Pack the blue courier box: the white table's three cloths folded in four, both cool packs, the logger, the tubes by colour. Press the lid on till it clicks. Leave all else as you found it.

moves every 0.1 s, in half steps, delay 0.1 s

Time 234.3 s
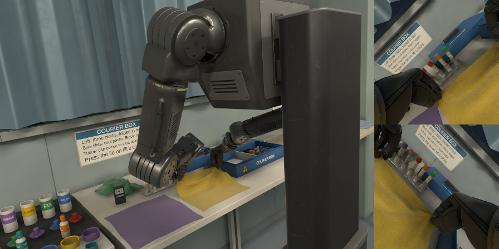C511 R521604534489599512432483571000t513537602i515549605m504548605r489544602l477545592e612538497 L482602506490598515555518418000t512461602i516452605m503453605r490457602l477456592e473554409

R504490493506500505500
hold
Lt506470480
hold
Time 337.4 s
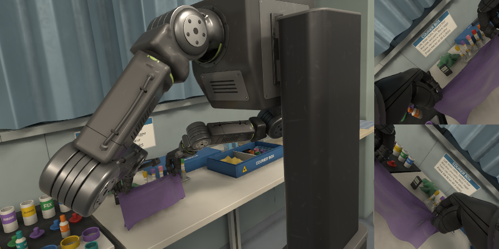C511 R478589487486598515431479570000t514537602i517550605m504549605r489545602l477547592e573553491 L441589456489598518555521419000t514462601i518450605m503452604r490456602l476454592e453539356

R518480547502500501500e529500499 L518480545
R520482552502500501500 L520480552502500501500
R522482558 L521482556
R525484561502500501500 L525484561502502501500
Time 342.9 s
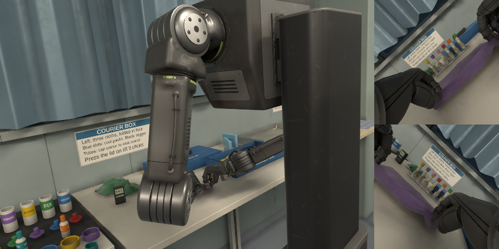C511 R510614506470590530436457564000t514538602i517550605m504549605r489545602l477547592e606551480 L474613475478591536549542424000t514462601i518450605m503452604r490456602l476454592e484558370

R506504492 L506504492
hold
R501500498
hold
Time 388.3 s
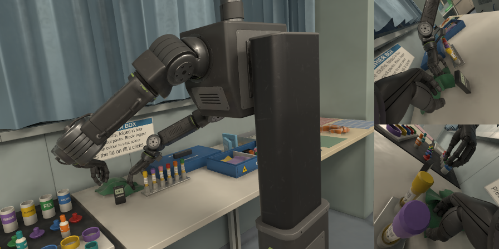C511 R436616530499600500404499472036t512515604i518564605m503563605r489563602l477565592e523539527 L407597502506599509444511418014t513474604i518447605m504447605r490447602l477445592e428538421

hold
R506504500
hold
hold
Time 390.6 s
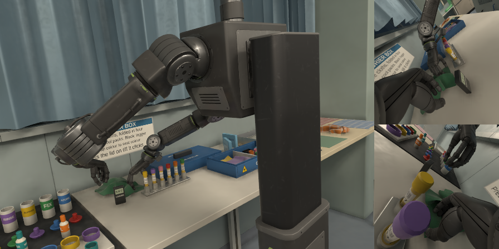C511 R436616530499600500404499472035t513515605i518563606m503563605r489563602l477565592e523539527 L406597502506599509444511418014t513474604i518447605m504447605r490447602l477445592e428538421

Ri500500499
Rt500502499i500499499m500498500r500499500l500499500
Ri500498499
R508504500i500499500m500499500r500496500l500496500
R508504500499500502500t500509499i499497500r500495500l500495500
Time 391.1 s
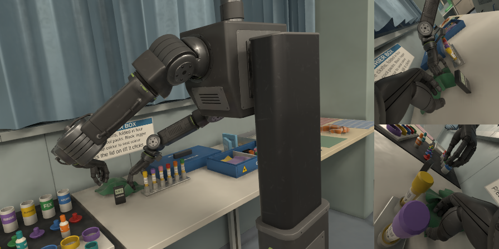C511 R436617530500600500404500472033t513516604i518562605m503562605r489563602l477564592e523539527 L406597502506599509444511418014t513474604i518447605m504447605r490447602l477445592e428538421

R511504501t501517497i499493499m500498500
Rt502521495i499490498m500496499
R509504501t502517495i500490498m500495499r500497500l500497500
R509504501501500502500t501510497i500492499m500495500r500496500l500496500
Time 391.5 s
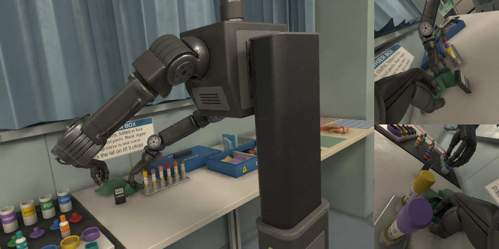C511 R436617530499600499404498472010t514534601i517554604m503559604r489558602l477560592e524540528 L406597502506599509444511418014t513474604i518447605m504447605r490447602l477445592e428538421

Rt500505499m500496500r500496500l500496500
R511504501t500504499i500495499m500496500r500496500l500496500
R511504501t500505499i500494499m500496500r500496500l500496500
R511504501500500500500t500506498
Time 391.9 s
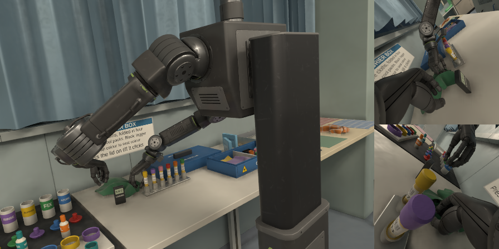C511 R437617530497600500404497472001t514539600i517551604m503553604r489553602l477554592e525540528 L406597502506599509444511418014t513474604i518447605m504447605r490447602l477445592e428538421

R511506501i500493498m500497499r500497500l500497500
R511506501500500500500t500507497i500492498m500496499r500497500l500497500
R513506500
R513506502500500500500
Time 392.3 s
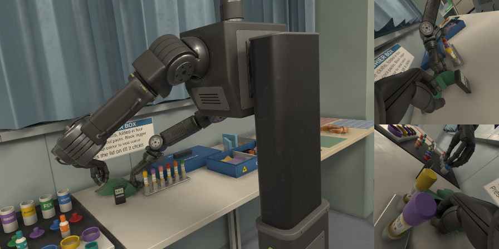C511 R437617530497600499404497472000t515539600i517551604m503552604r489549602l476551592e526541529 L406597502506599509444511418014t513474604i518447605m504447605r490447602l477445592e428538421

Rt500508497i500491497
R511506501500500500500m500496499l500499500
R511506501t500509497r500499500
Rt500509496
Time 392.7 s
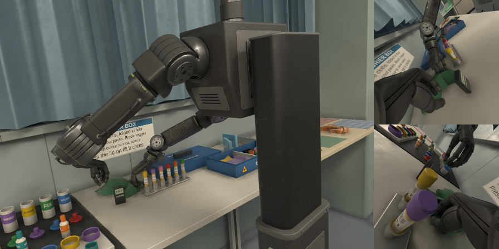C511 R438617531496600499404496472000t514539601i518551604m503552604r489548602l476549592e527541530 L406597502506599509444511418014t513474604i518447605m504447605r490447602l477445592e428538421

Ri499490497r500499500
hold
Rl500499500
Rm501495499
Rt501510496
Rr500499500
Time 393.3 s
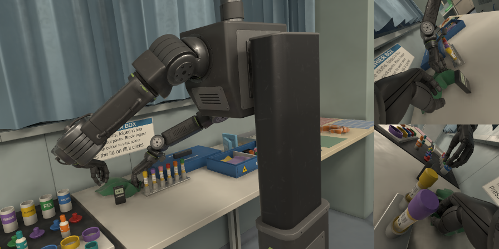C511 R438617531496600499404496472000t514539601i517551605m504551605r489546602l476548592e527541530 L406597502506599509444511418014t513474604i518447605m504447605r490447602l477445592e428538421

Rm500495498
Ri500489496
R509500501
R509492503500502500500
R509480503
R508470506499502502500
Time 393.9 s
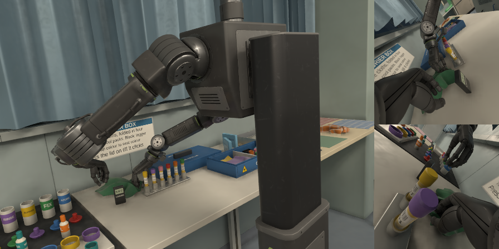C511 R439616531496600499404496473000t514539601i518551605m503551605r489546602l476548592e529541532 L406597502506599509444511418014t513474604i518447605m504447605r490447602l477445592e428538421

R509460508499504504500l501499500
R508456512499506504500
R507456515499506504500
R507458517499508504500
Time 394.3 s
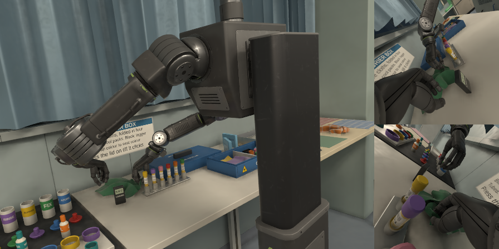C511 R439610533494600499403494475000t514539601i518551605m503551605r489546602l477547592e532539537 L406597502506599509444511418014t513474604i518447605m504447605r490447602l477445592e428538421

R507458517499508504500
R507458517499508504500
R507456517499508504500
R507458517499508504500
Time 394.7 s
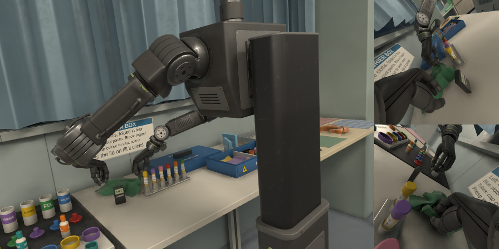C511 R440604536492600499403492479000t514539601i518551605m503551605r489546602l477547592e536537541 L406597502506599509444511418014t513474604i518447605m504447605r490447602l477445592e428538421

R505460515499510502500
R505466515
R504472511501506502500
R505480509500504500500
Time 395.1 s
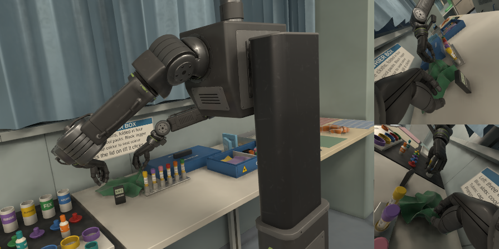C511 R440598538490600499402490483000t514539601i518551605m503551605r489546602l477547592e538536544 L406597502506599509444511418014t513474604i518447605m504447605r490447602l477445592e428538421

hold
R504494501
hold
hold
hold
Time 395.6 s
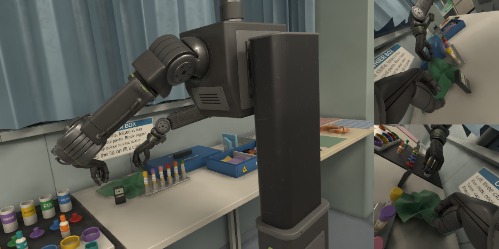C511 R440597539491600499402491485000t514539601i518551605m503551605r489546602l477547592e539535544 L406597502506599509444511418014t513474604i518447605m504447605r490447602l477445592e428538421

hold
hold
R506498498
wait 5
L507496504500504500500
L515494508500508500500
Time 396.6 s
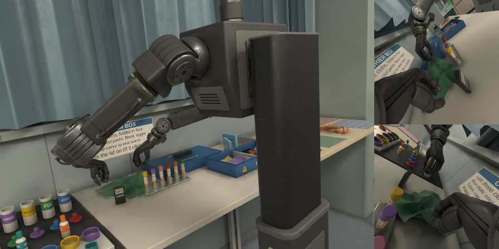C511 R440597538491600499402491485000t514539601i518551605m503551605r489546602l477547592e539535544 L406597502506599509444511418014t513474604i518447605m504447605r490447602l477445592e428538421

L524490516502514499500
L532490524502518499500
L538490528502522499500
L542490529501524498500
